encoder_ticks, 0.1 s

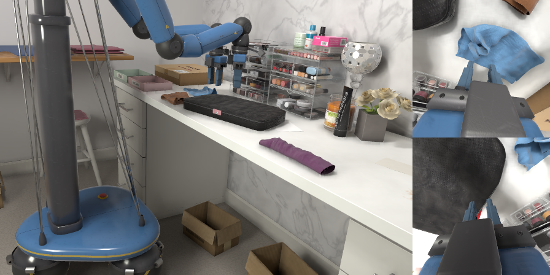R joints 0 19 91 1 -110 -147, 543 -216 853, 0 1 -100, 55 83 1, 26. L joints -25 31 65 0 -96 -143, 571 -14 820, 1 0 -100, -21 98 -1, 36. Torso joints 672. Base. Camera -372 -1405 1126, 52 79 -32, 84 -53 6
2051,2263,3081,2054,799,379,26,1762,2404,2789,2049,958,425,36,672,0,0,2048

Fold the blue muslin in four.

2052,2263,3081,2048,798,348,26,1753,2434,2730,2046,978,377,36,672,0,0,2048
